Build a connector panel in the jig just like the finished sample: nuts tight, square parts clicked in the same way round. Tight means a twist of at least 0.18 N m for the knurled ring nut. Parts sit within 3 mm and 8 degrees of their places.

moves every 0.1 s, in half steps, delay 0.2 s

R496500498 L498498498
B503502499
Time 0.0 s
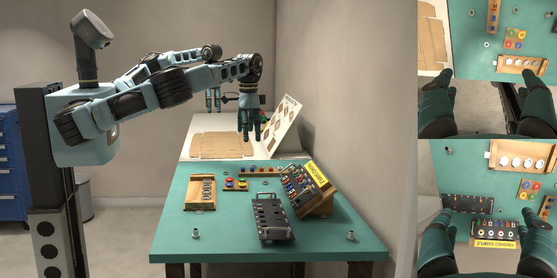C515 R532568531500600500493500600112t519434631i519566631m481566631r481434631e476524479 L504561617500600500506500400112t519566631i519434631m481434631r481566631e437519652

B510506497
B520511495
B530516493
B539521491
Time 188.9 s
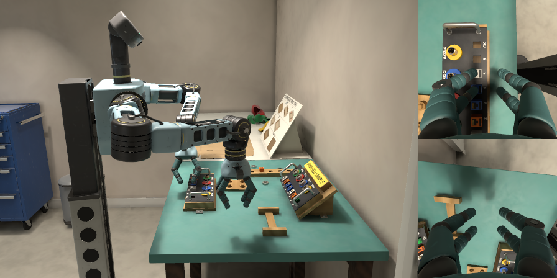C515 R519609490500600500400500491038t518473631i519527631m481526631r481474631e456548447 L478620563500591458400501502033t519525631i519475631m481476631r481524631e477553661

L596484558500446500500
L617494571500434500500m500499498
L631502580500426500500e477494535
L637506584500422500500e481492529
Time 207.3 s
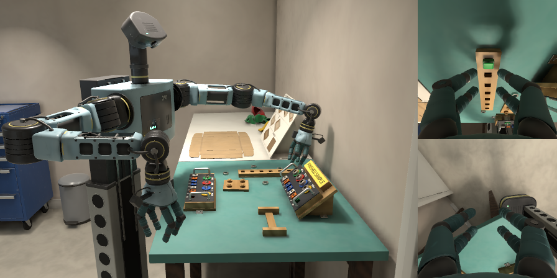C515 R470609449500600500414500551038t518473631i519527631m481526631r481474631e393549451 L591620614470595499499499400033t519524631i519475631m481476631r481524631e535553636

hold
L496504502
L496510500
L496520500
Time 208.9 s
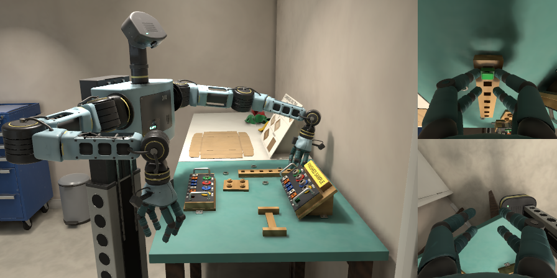C515 R470609449500600500414500551038t518473631i519527631m481526631r481474631e393549451 L591627613471596500499500400019t519518631i519483631m481484630r481516630e535556633

L496486502t500490496i500516494m500514494r500488495
L496474500t500493497i500512495m500507497r500494497
L496462500t500494499i500510497m500500501r500500501
L486450495500504500500t500495499i500508498m500497502r500503502
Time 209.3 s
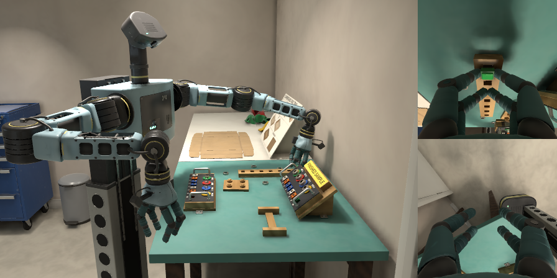C515 R470609449500600500414500551038t518473631i519527631m481526631r481474631e393549451 L591626613471596500499500400017t519517630i519484631m481494627r481507627e535555633

L472444489500510500500t500496499i500506498m500497502r500503502
L447446472500520500500i500505498m500496501r500504501
L422454457500530500500t500497499i500504498m500496501r500504501e485462559
L394468442500542500500t500498500i500504499m500496501r500504501e480466555
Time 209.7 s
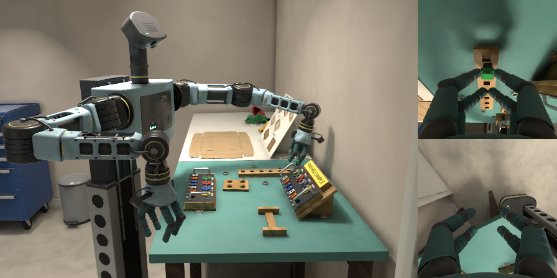C515 R470609449500600500414500551038t518473631i519527631m481526631r481474631e393549451 L589618612471596501496500400018t519517631i519483631m481492629r481510629e535552638

L375480431500550502500t500499500i500503499m500497501r500503501
L363492422500554502500m500497501r500503501
L357496420500556502500
L357498418498558502500
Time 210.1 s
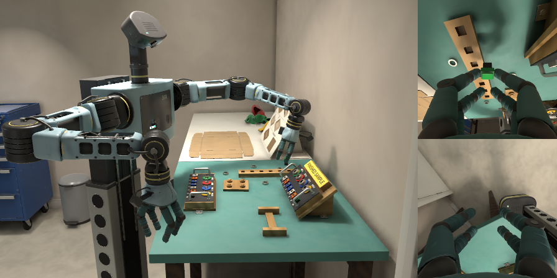C515 R470609449500600500414500551038t518473631i519527631m481526631r481474631e393549451 L573613602473596508473501404019t519518631i519482631m481488630r481514630e532546648

L355498418498558504500
L357500418500558504500
L357500418500558504500
L357500418500558504500e523496429
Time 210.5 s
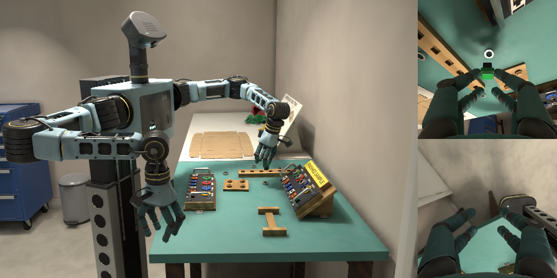C515 R470609449500600500414500551038t518473631i519527631m481526631r481474631e393549451 L550613589478596517444501417019t519518631i519482631m481487630r481515630e531545649

Re502498498 L357500416500558502500e524494415
L357500416500558502500e522494401
L359502416500558502500e517502383
L359500416498558502500e509502372
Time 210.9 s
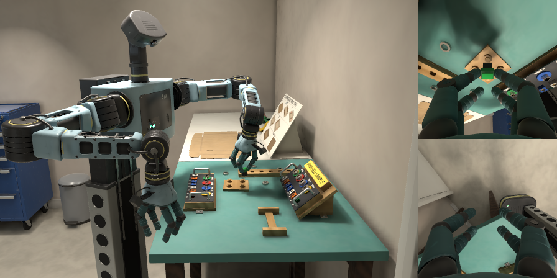C515 R470609449500600500414500551038t518473631i519527631m481526631r481474631e393548450 L528613575484596524420501440019t519518631i519482631m481487630r481515630e534544639

L359500416498558504500e498504360
L361502416498556504500
L365506418500554502500
L381510427500548502500
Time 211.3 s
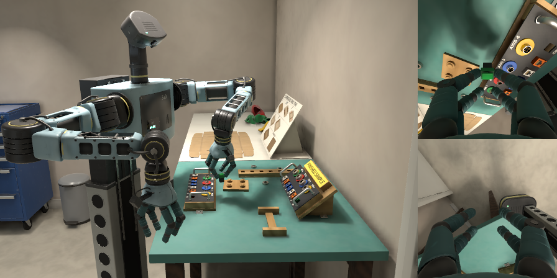C515 R470609449500600500414500551038t518473631i519527631m481526631r481474631e393549451 L506613561492596528405501469019t519518631i519482631m481487630r481515630e537544619

L398516440498542502500
L426522457498530502500
L451524474498520502500
L475522487
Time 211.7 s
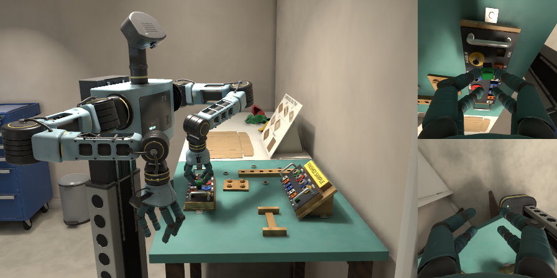C515 R470609449500600500414500551038t518473631i519527631m481526631r481474631e393549451 L488615549500595530400501495019t519518631i519482631m481487630r481515630e532546596

L488518496
L496512500
hold
hold
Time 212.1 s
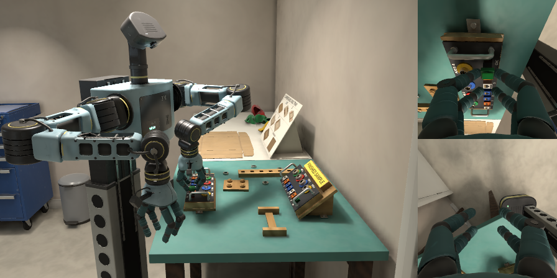C515 R470609449500600500414500551038t518473631i519527631m481526631r481474631e393549450 L484619547501596530400500501019t519518631i519482631m481487630r481515630e529548590

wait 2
L498504502
L498506500
L496512500
L496514498
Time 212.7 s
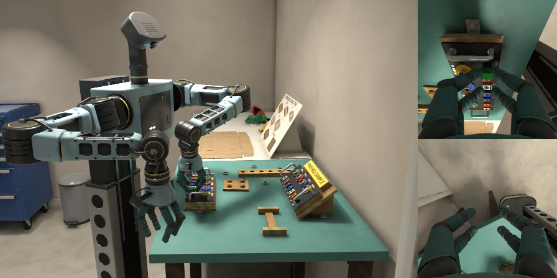C515 R470609449500600500414500551038t518473631i519527631m481526631r481474631e393549451 L483619547501596529400500501019t519518631i519482631m481487630r481515630e529549589

L498514500
hold
L500506502498498500500
hold
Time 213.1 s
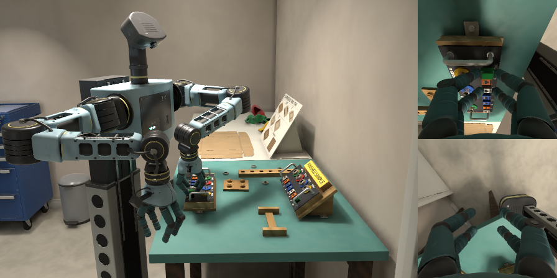C515 R470609449500600500414500551038t518473631i519527631m481526631r481474631e393549451 L483621546501596529400500501019t519518631i519482631m481487630r481515630e528550589

hold
L498498504500500500500
hold
hold
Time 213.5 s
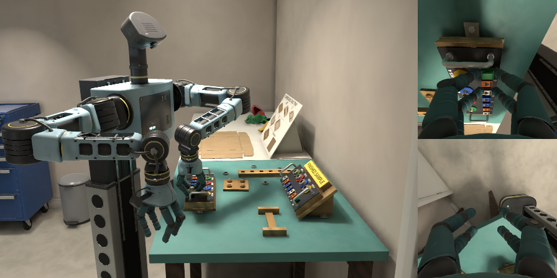C515 R470609449500600500414500551038t518473631i519527631m481526631r481474631e393549451 L483622546500596529400500500019t519518631i519482631m481487630r481515630e528550589

L498502502
L500506502
L500510502
L500510502i500502500
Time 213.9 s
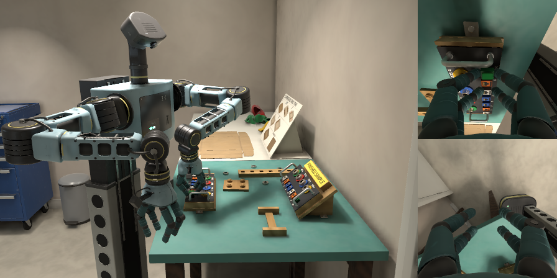C515 R470609449500600500414500551038t518473631i519527631m481526631r481474631e393549451 L483622546500596529400500500019t519518631i519482631m481487630r481515630e528550589

Lt500499500i500501500
Lt500501500i500499500m500499500r500501500
Lt500504500i500497500m500496500r500504500
Lt500506500i500495500m500494500r500506500
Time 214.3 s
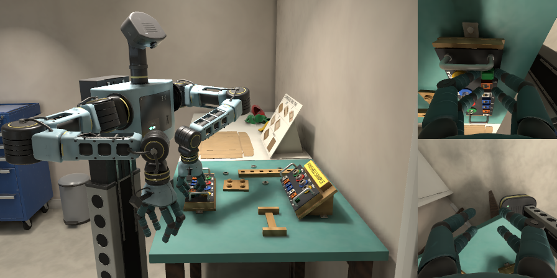C515 R470609449500600500414500551038t518473631i519527631m481526631r481474631e393549451 L483624546500596529400500500019t519517631i519482631m481487630r481515630e528551589

Lt500508500i500492500m500491501r500507501
Lt500508500i500492500r500506501
Lt500504500i500493500m500494501
Lt500499500i500494500m500497500
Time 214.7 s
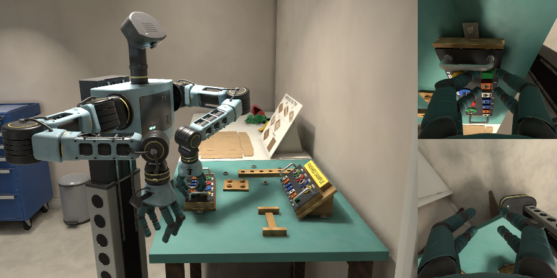C515 R470609449500600500414500551038t518473631i519527631m481526631r481474631e393549450 L483624546500596529400500500028t519522631i519479631m481481630r481520631e528551589

Lt500498500
Lm500499500
L498492504
L498484504i500499500
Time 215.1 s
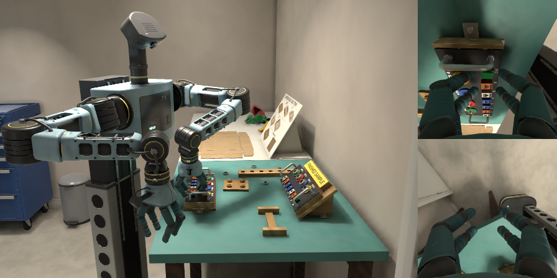C515 R470609449500600500414500551038t518473631i519527631m481526631r481474631e393549450 L483624546500596529400500500037t519525631i519472631m481476631r481524631e528551589

L498476502i500503500
L500472502i500504500
hold
hold
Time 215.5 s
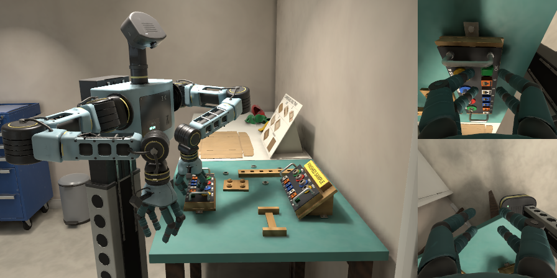C515 R470609449500600500414500551038t518473631i519527631m481526631r481474631e393549450 L483621546500596529400500500037t519525631i519472631m481476631r481524631e528550589

L498496502
Li500501500
hold
hold
L490500504
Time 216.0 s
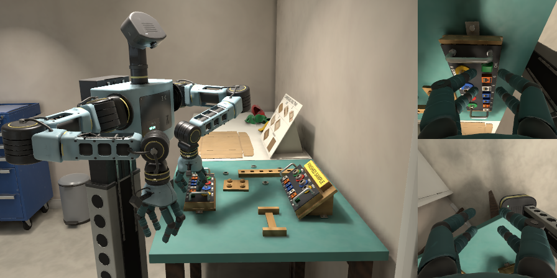C515 R470609449500600500414500551038t518473631i519527631m481526631r481474631e393549451 L483619546500596529400500500033t519525631i519475631m481476631r481524631e528549589

L480502505
L468504507
L464506506
L472510505
L484514503
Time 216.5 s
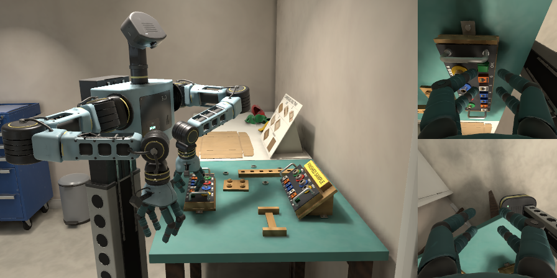C515 R470609449500600500414500551038t518473631i519527631m481526631r481474631e393549451 L481620546500596529400500500033t519525631i519475631m481476631r481524631e528549588

L494516504
L498516504
L498516504i500504501
hold
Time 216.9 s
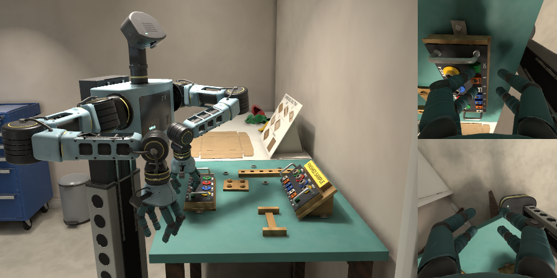C515 R470609449500600500414500551038t518473631i519527631m481526631r481474631e393549450 L477621546501596529400501500036t519525631i519473630m481476631r481524631e527550586

Li500504502
Li500505502
hold
Li500506502
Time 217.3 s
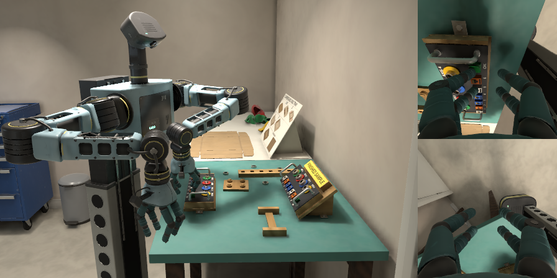C515 R470609449500600500414500551038t518473631i519527631m481526631r481474631e393549450 L477621546502596528400503500035t519525631i519473630m481476631r481524631e526550586

L500510504
L504502508502498506500i500506502
L519490517502494506500
L541476532500488506500i500506501
L568468549498478504500
L595464564494470502500i500498499
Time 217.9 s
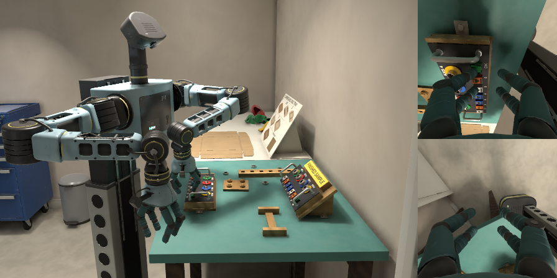C515 R470609448500600500414500551038t518473631i519527631m481526631r481474631e393549450 L478620547502596528400502499031t519525631i519477632m481476631r481524631e527549587

L615472575492462500500i500496499
L629484581492458498500
L635494586492456498500
L636498588492454496500
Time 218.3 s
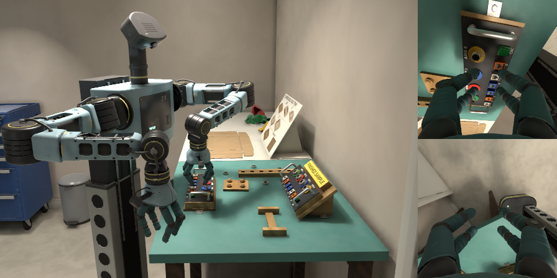C515 R470609449500600500414500551038t518473631i519527631m481526631r481474631e393549451 L492615555496597524401500484030t519525631i519478632m481476631r481524631e535546605

L636500588492454496500i500499500e486490648
L638500588492454494500
L637504586492456494500
L631512582494456494500
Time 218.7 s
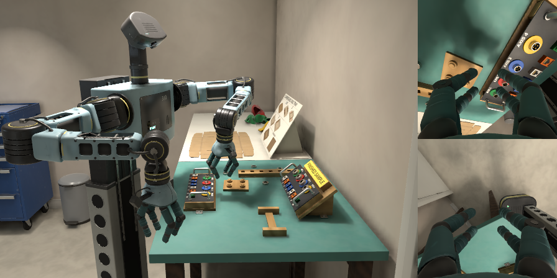C515 R470609449500600500414500551038t518473631i519527631m481526631r481474631e393549451 L513615569491598518409499460033t519525631i519476631m481476631r481524631e536545632

L619526575494460494500
L607540567496464494500
L594550558496470494500
L578554547496476494500
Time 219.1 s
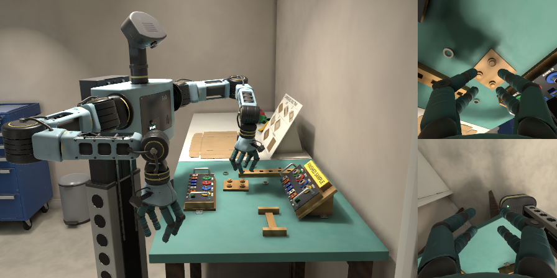C515 R470609449500600500414500551038t518473631i519527631m481526631r481474631e393549451 L535616581490599511421499439033t519525631i519476631m481476631r481524631e531545650

L559550536498480494500
L541540528498486494500
L525526519
hold
